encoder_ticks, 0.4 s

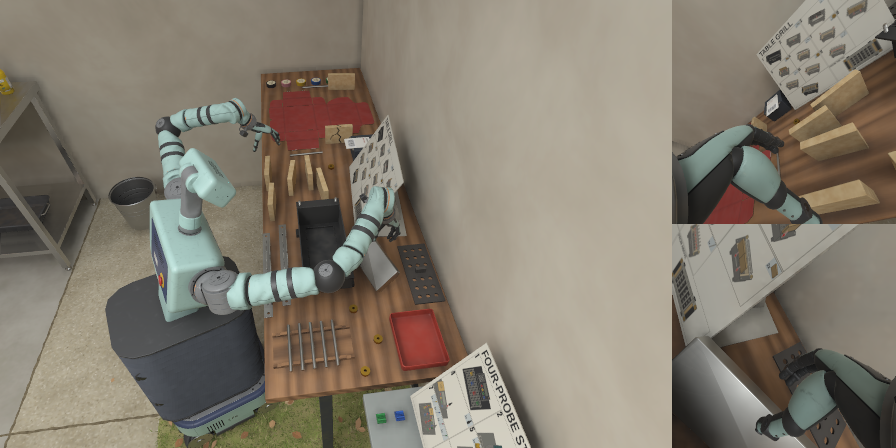R joints 107 54 -62 62 119 -113 72, 672 -220 972, -35 2 -94, 94 -4 -35, 52, tips 13 7 105, 18 72 105, 3 72 105. L joints 118 110 -72 118 123 -92 66, 488 353 1051, 0 0 -100, -100 0 0, 81, tips 13 10 103, 18 -89 104, 3 -90 105. Torso joints 124. Base. Camera 83 -995 2026, 33 62 -72, 88 -47 0
3261,2659,1344,2758,3402,757,2864,52,13,7,105,18,72,105,3,72,105,3389,3296,1227,3394,3445,1006,2796,81,13,10,103,18,-89,104,3,-90,105,124,0,0,2048

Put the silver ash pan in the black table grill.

3240,2623,1339,2698,3402,758,2831,52,13,7,105,18,71,105,4,72,105,3389,3297,1227,3394,3446,1006,2796,81,13,10,103,18,-89,104,3,-90,105,124,0,0,2048
